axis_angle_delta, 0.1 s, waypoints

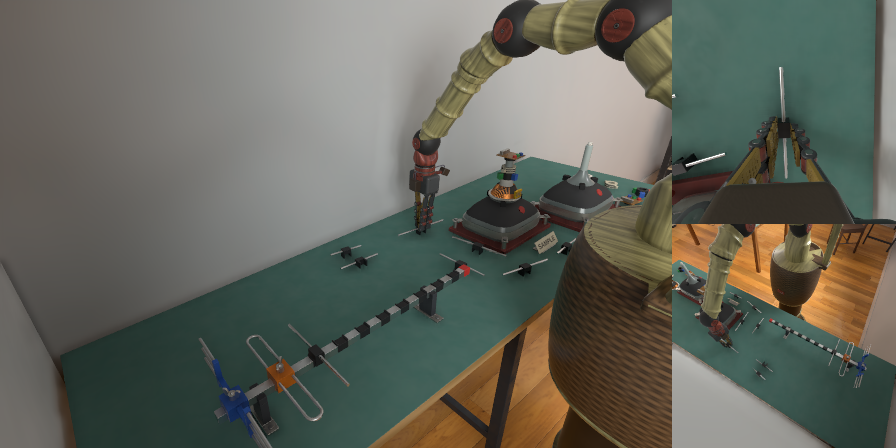R 721 -68 801, 1 0 -100, 100 -7 1, 19. Base. Camera -126 794 1432, 75 -47 -47, -55 -83 -5

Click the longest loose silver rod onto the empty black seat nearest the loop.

position: 0.0 0.0 0.5; gripper: 0.9
base: 0.0 0.0 0.0
